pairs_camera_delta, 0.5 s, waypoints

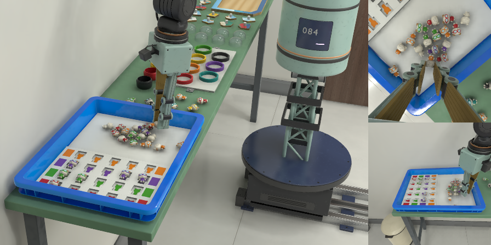R -64 -11 1565, -12 88 46, -40 -47 79, 21. Camera 847, 3 -86 -51

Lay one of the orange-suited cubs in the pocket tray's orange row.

position x=-73 y=+2 z=-53 rotation rx=-15.8 ry=+39.3 rz=+17.1 grip=-3
